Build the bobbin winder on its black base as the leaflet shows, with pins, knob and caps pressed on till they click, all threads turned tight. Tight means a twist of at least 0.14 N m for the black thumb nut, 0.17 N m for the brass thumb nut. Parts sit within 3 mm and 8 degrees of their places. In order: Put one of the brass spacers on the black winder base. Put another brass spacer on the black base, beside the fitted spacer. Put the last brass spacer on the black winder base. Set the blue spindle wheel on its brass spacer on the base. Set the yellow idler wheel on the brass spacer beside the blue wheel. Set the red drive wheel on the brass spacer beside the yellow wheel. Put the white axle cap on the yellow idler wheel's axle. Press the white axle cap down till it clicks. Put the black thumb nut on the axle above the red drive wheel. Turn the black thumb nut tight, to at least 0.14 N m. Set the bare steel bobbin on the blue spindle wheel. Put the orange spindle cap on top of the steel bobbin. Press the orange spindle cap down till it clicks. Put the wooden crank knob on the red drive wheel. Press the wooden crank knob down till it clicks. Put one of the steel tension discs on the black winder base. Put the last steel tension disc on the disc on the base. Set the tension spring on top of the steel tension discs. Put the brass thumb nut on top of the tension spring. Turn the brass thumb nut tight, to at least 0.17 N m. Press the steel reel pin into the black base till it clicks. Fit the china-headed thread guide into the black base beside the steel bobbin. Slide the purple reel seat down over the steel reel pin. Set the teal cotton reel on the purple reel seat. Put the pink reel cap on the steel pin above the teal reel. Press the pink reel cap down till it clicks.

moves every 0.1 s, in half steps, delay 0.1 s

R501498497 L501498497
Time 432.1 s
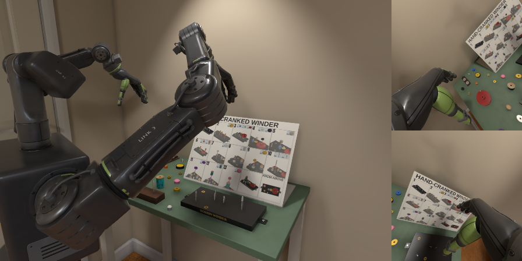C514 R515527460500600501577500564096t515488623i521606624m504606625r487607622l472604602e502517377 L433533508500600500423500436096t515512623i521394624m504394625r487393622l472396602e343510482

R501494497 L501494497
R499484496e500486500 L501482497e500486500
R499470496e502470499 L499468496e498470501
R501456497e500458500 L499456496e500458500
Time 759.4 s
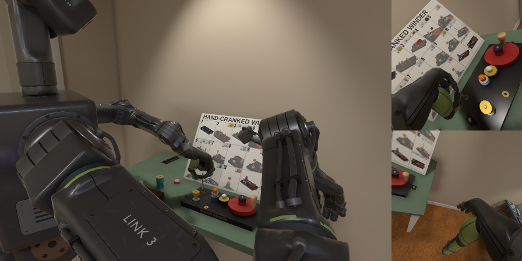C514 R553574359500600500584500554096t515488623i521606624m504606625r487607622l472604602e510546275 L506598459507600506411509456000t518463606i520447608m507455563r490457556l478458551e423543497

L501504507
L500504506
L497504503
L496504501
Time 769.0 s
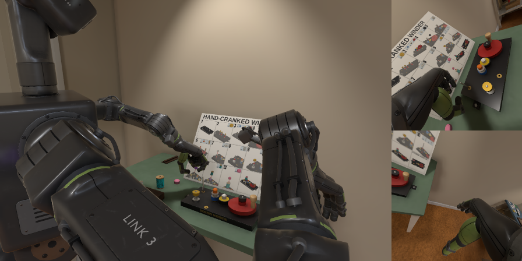C514 R553574359500600500584500554096t515488623i521606624m504606625r487607622l472604602e510546275 L495594461507600504403507478014t517473606i517433608m507457574r490460566l478461560e407539502

L446498503499534501500
L445498501500534503500
L445498501500536503500
L445498501500536503500
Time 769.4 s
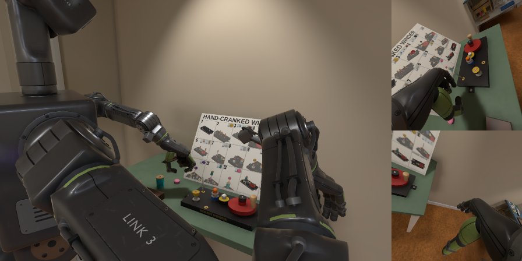C514 R553574359500600500584500554096t515488623i521606624m504606625r487607622l472604602e510546275 L484594462506600502400506504014t517473606i517433608m507457574r490460566l478461560e392536503

L445500501498534504500
L448498501500534503500
L448498501500536503500
L445498501500536503500
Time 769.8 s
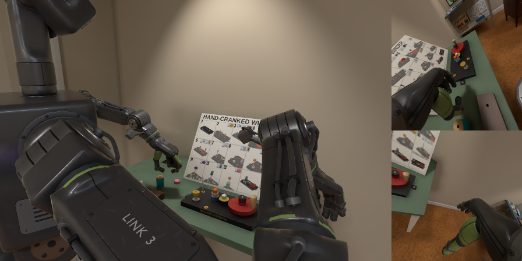C514 R553574359500600500584500554096t515488623i521606624m504606625r487607622l472604602e510546276 L472594462504600501405504530014t517473606i517433608m507457574r490460566l478461560e379534501

L446498503500536503500
L446498503500536503500
L448500501500536503500
L446502500501536504500
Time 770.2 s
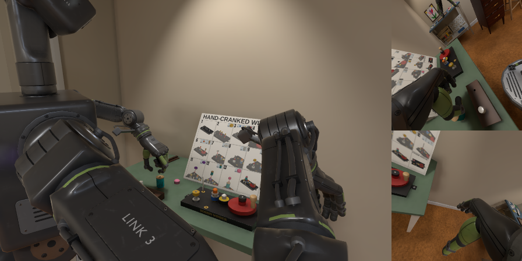C514 R553574359500600500584500554096t515488623i521606624m504606625r487607622l472604602e510546276 L461593462502600500416502554014t517473606i517433608m507457574r490460566l478461560e369533498

L448504501500534503500
L459518502500528503500
L473530500500518503500
L486522499499510501500
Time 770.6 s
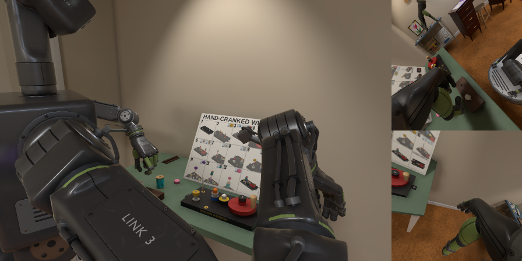C514 R553574359500600500584500554096t515488623i521606624m504606625r487607622l472604602e510546276 L450595463500600500431500572014t517473606i517433608m507457574r490460566l478461560e363533495

L494508500500504500500
hold
hold
hold
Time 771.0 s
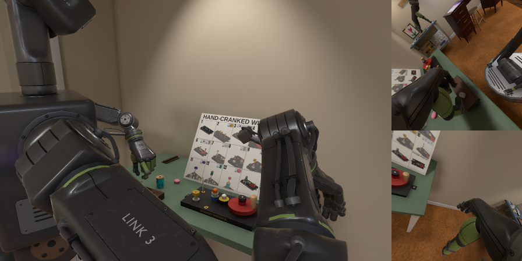C514 R553574359500600500584500554096t515488623i521606624m504606625r487607622l472604602e510546276 L448599463500600500434500575014t517473606i517433608m507457574r490460566l478461560e363534495

hold
L501498499
hold
hold
L500498500
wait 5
L499512501
